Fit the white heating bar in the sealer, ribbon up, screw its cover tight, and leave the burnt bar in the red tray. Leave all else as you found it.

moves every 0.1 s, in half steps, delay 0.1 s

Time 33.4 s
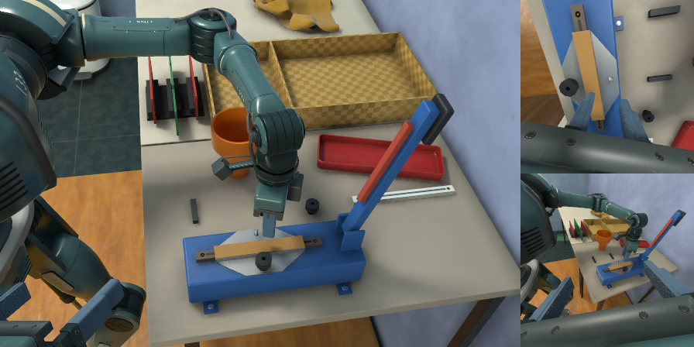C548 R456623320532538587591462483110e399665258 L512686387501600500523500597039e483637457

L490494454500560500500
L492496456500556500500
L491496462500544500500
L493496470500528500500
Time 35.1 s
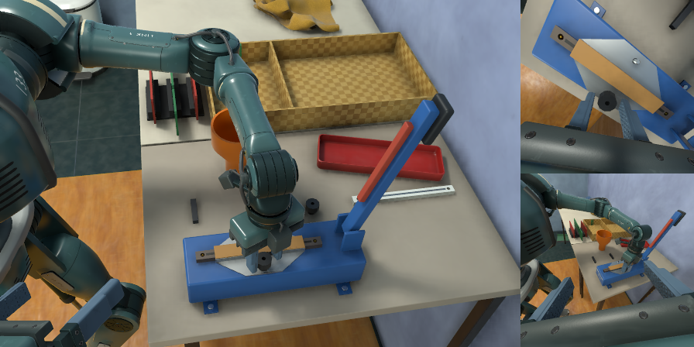C548 R456623320532538587591462483110e399665258 L509692373501600499584500554037e485639444

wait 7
L500496500
hold
hold
L500496500500454500500
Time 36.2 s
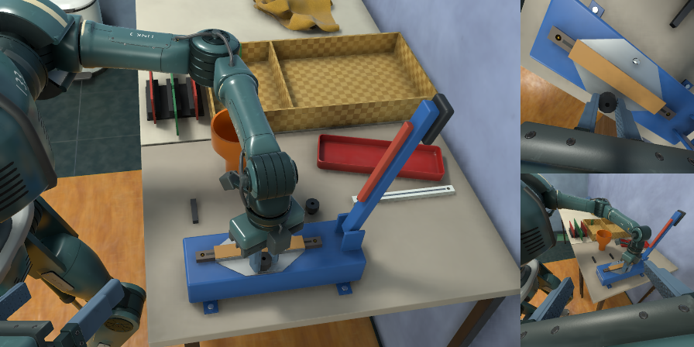C548 R456623320532538587591462483110e399665258 L509693373501600499585500553025e485639444

L500496500500408500500
L500496500500394502500
L500496500500394502500
L500496498500392502500
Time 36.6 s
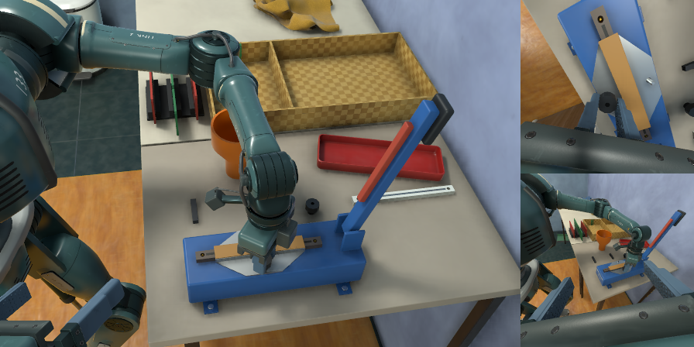C548 R456623320532538587591462483110e399665258 L509693373501600500535500594025e485640444

L500496498500392502500
L498496498500392502500
L498496498498392502500
L500496498498392502500
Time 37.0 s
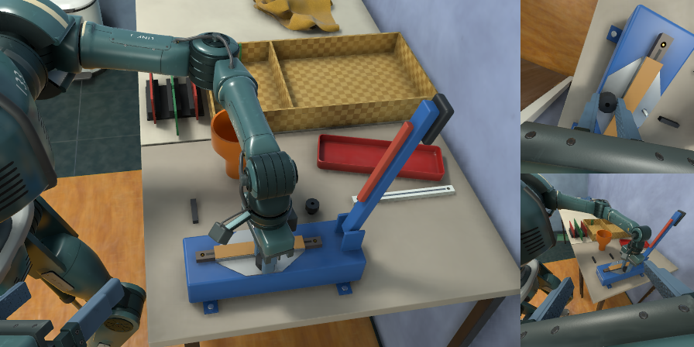C548 R456623320532538587591462483110e399665258 L509693373501600500455500589025e485641444

L500496496498392502500
L500496496498392502500
L500496496498392500500
L500496496498392500500
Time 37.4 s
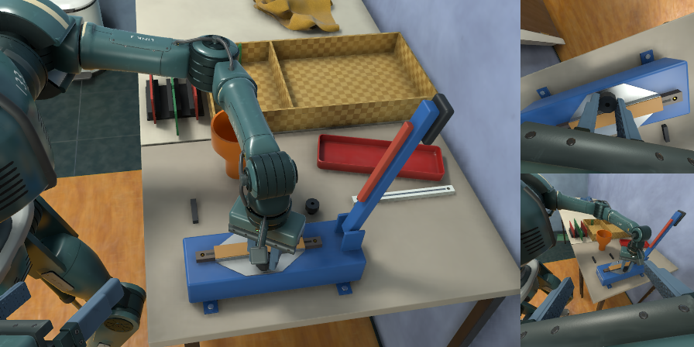C548 R456623320532538587591462483110e399665258 L509693373501600501404501528025e484642444

L502496496498392500500
L502496496498392500500
L502496496498392500500
L502496496498392500500
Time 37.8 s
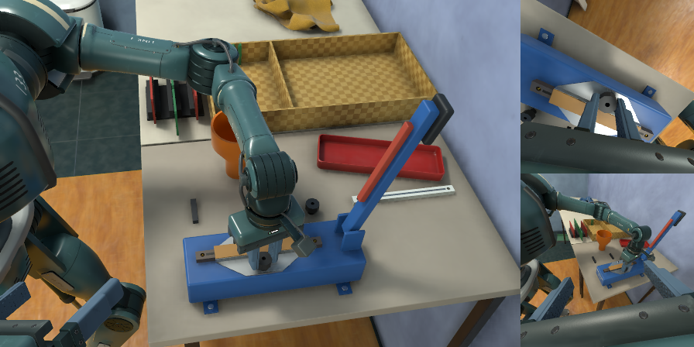C548 R455623320532538587591462483110e399665258 L509693373500600501414501448025e484643444

L504496496498392500500
L504496496498392500500
L504496496498392498500
L504496498498392498500e498514496
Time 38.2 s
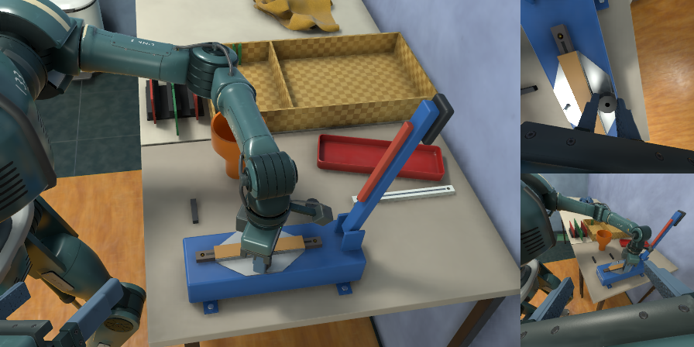C548 R455623320532538587591462483110e399665258 L509693373500600500479500402025e484645443

L504496498500392498500
L504496498500392498500
L504496500500390498500
L504496500500390500500
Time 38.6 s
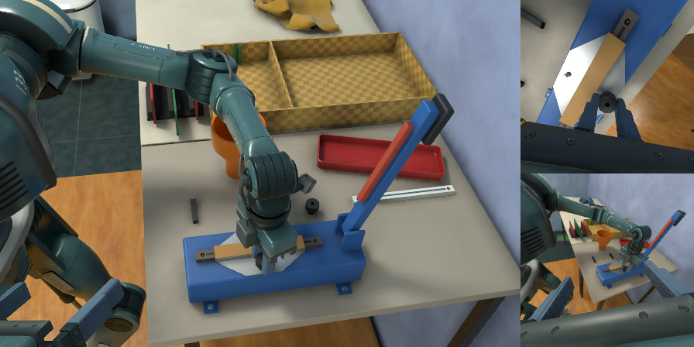C548 R456623320532538587591462483110e399665258 L509693373500600500558500418025e483648443

L504496500500392500500
L504496500500392500500
L504496502500408500514
L502496502500484500500
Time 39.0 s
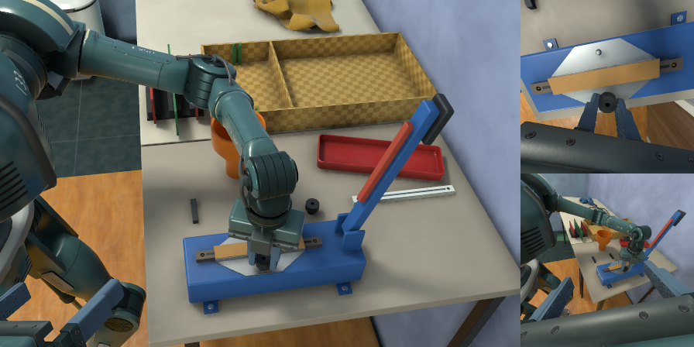C548 R456623320532538587591462483110e399665258 L509693372500600499599500486025e483651442

L500500500500564500500
L500502500500602500500
L500500500500610500500
L500500500500608498500
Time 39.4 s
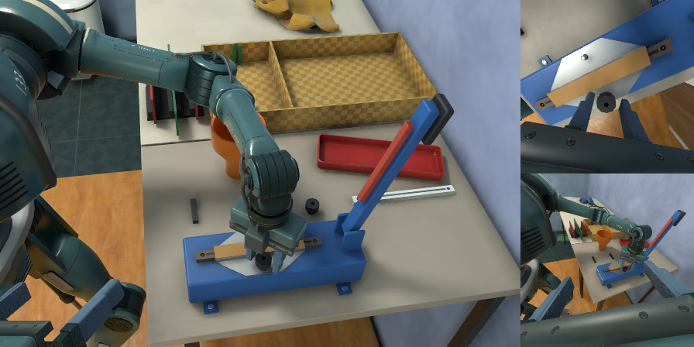C548 R456623320532538587591462483110e399665258 L509692373500600499582499443039e483649442

L500500500500608498500
L500500500500610500500
L500500500500610500500
L500500500500608500500
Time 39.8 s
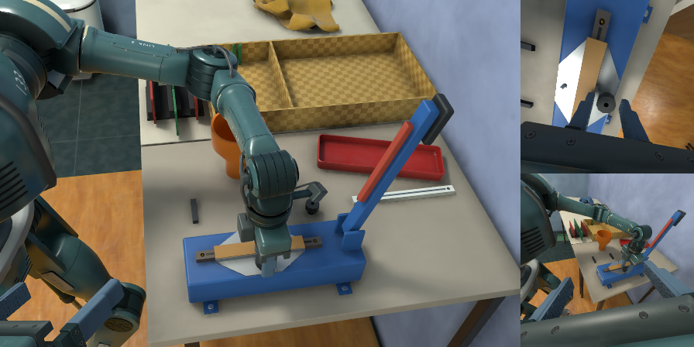C548 R456623320532538587591462483110e399665258 L509692373500600500513499401039e484646443

L500500500500608500500
L500500500500608500500
L500500500500608498500
L500500500500608498500
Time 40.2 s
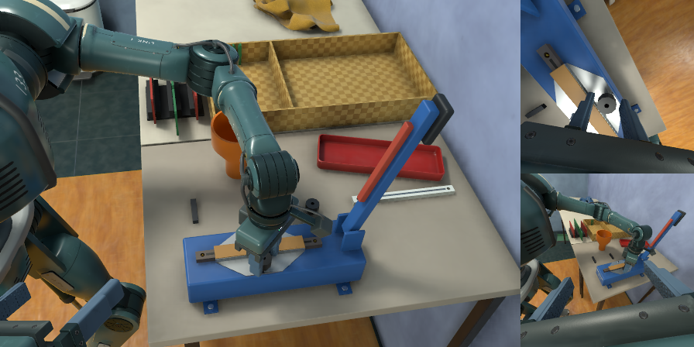C548 R456623320532538587591462483110e399665258 L509692373500600500436500423039e484644443

L500500500500610500500
L500500500500610500500
L500500500500608500500
L500498500500608500500
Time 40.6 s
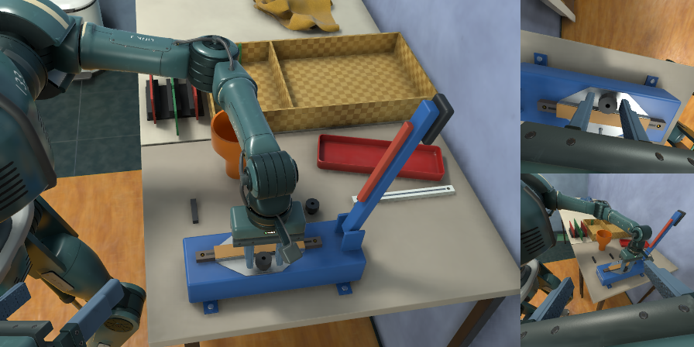C548 R456623320532538587591462483110e399665258 L509692373501600500400501496039e484642444

L500500500500608500500
L500500500500608500500
L500500500500608500500
L500500500500610500500
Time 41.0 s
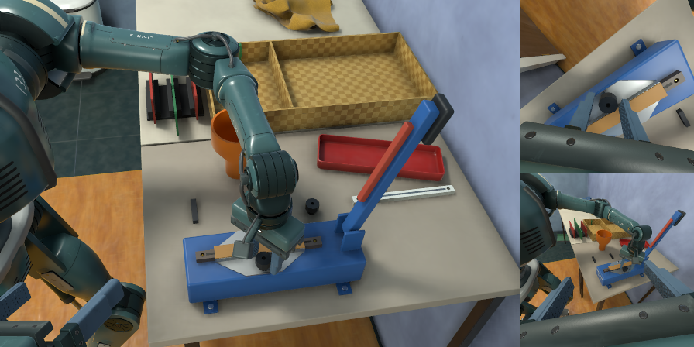C548 R456623320532538587591462483110e399665258 L509692373501600500429501570039e485640444

L500500500500610500500
L500500500500608500500
L500500500500608500500
L500498500500608500500
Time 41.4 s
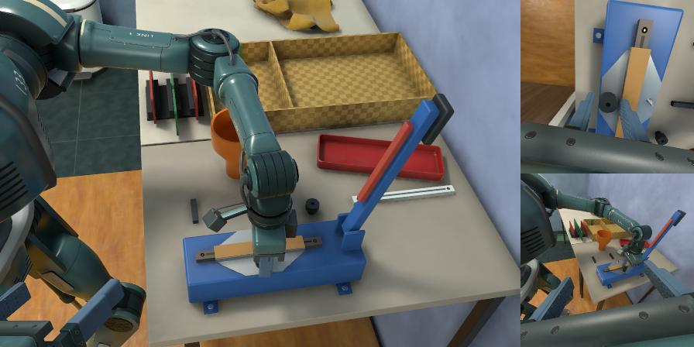C548 R456623320532538587591462483110e399665258 L509692373500600500504500600039e485639444

L500500500500608500500
L500500500500610500500
L500500500500602500478
L500500500500562498500
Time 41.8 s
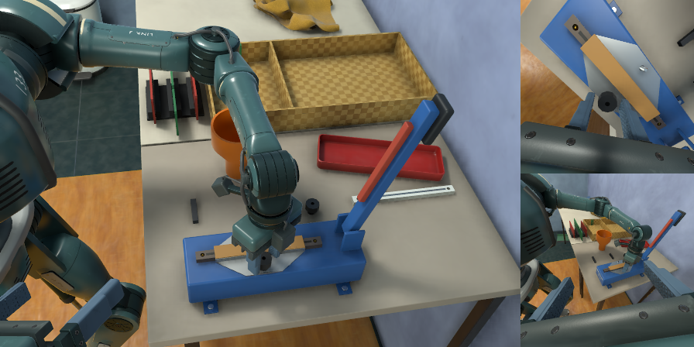C548 R456623320532538587591462483110e399665258 L509692373500600500576500564039e485637444

L500500500500522498500
hold
hold
hold
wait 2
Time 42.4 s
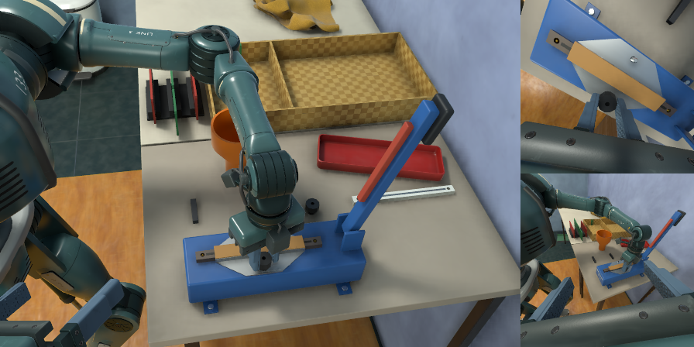C548 R456623320532538587591462483110e399665258 L509692373501600500587500549026e485637444

hold
hold
L502502500500500500500
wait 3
L502500500500454500500
L502500500500408500500
L500500500500392500500
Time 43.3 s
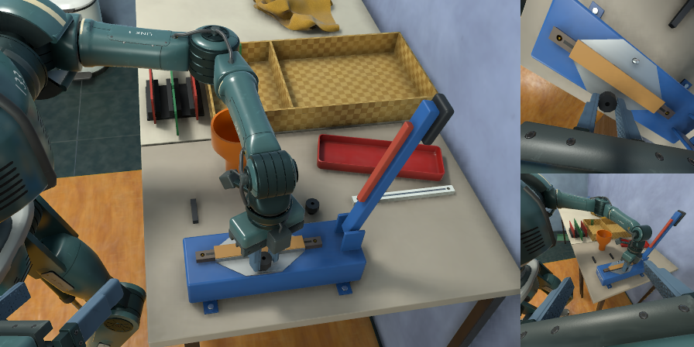C548 R455623320532538587591462483110e399665258 L509692373501600500579500561026e485637444

L500500500500390500500e498514502
L500500500500390500500
L500500500500390502500
L500500498500392502500
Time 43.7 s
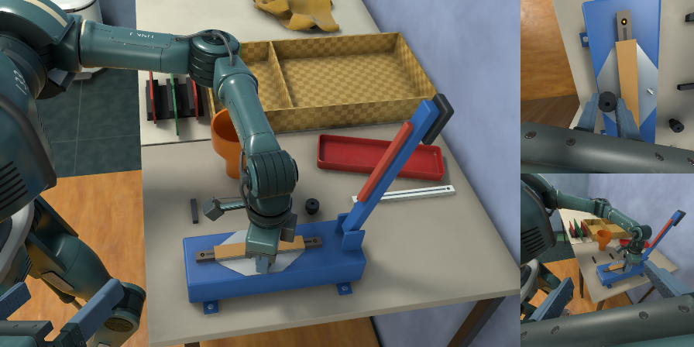C548 R456623320532538587591462483110e399665258 L509692373501600500509500600026e485639444

L500500498500392500500
L500500498498390500500
L500500498498390500500
L500500496498392500500
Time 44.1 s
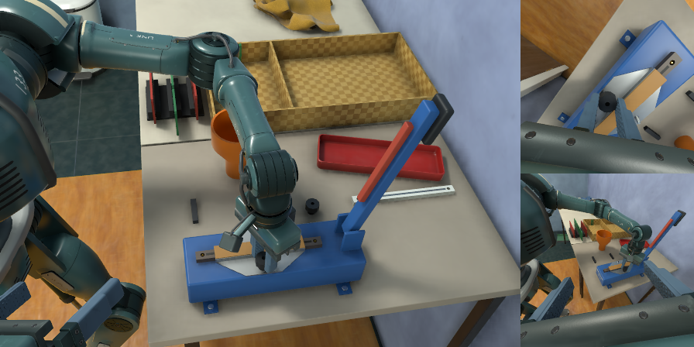C548 R456623320532538587591462483110e399665259 L509692373501600500432500573026e485640444

L500500496498392500500
L502500496498392500500
L502500496498392500500
L502500496498390500500
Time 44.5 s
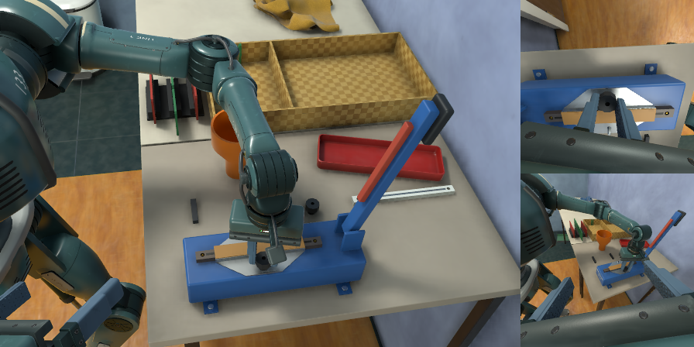C548 R455623320532538587591462483110e399665259 L509692373501600500400501500026e484642444

L502500496498390500500
L504500496498392500500
L504500496498392500500
L504500496498390500500
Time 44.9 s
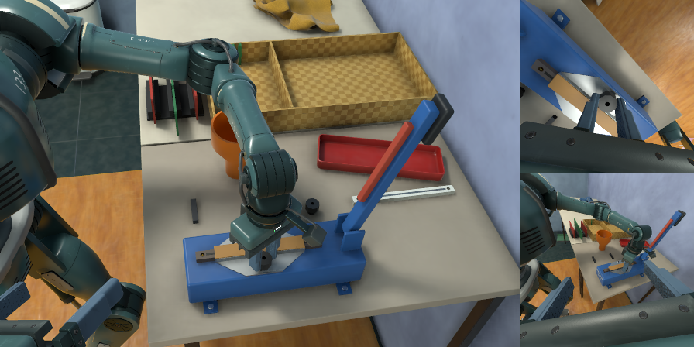C548 R455623320532538587591462483110e399665259 L509692373500600500433500426026e484644444

L504500498498390500500
L504500498500390500500e496520496
L506500498500392500500
L506500500500392500500
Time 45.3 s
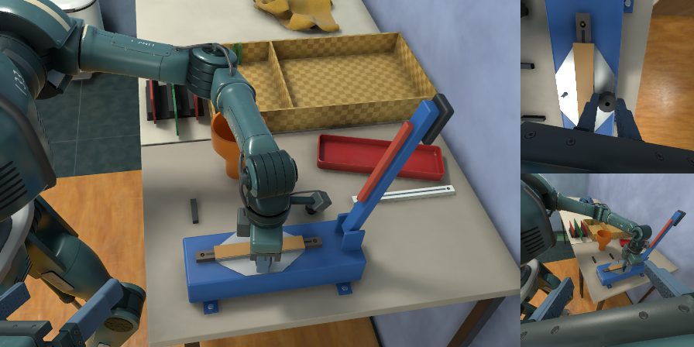C548 R455623320532538587591462483110e399665258 L509692373500600500510500400026e484646443

L506500500500390500500
L504500500500390500500
L504500500500390500500
L504502502500390500500
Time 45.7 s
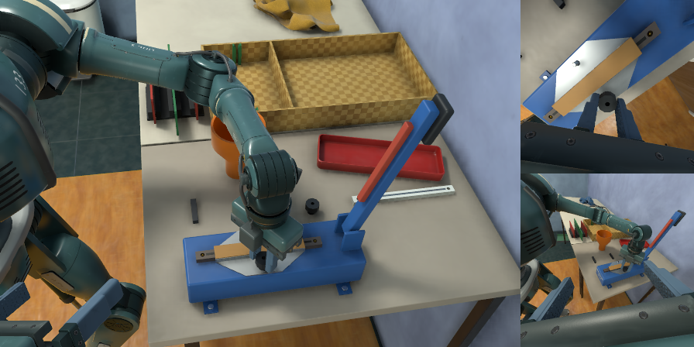C548 R455623320532538587591462483110e399665258 L509692373500600500580500440026e483649442

L504502502500406500513
L504502502500484500500
L502500502500566500500
L500498500500602500500
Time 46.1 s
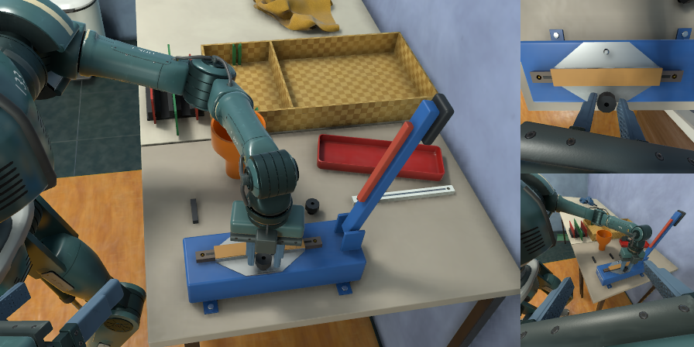C548 R456623320532538587591462483110e399665258 L509692373501600500599499489037e483651442

L498500498500608500500
L500500500500608500500
L500500500500608500500
L500500500498608500500
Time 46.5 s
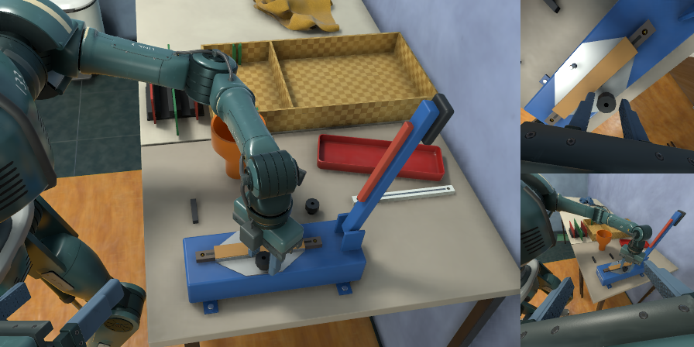C548 R456623320532538587591462483110e399665258 L509692373500600500561500421039e483648442

L500500500498610500500
L500500500500610498500
L500500500500608498500
L500500500500608500500
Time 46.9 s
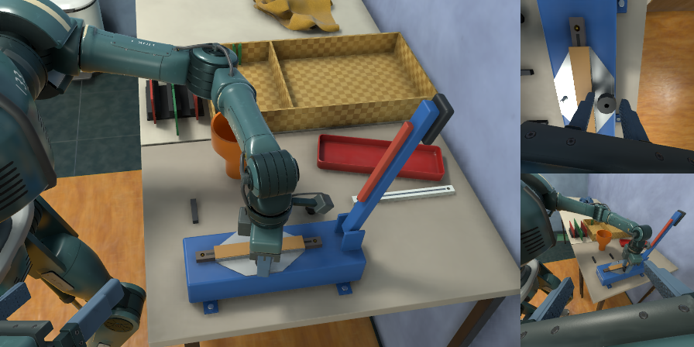C548 R456623320532538587591462483110e399665258 L509692373501600500483500402039e484645443

L500500500500608500500
L500500500500608500500
L500498500500610500500
L502498500500610500500
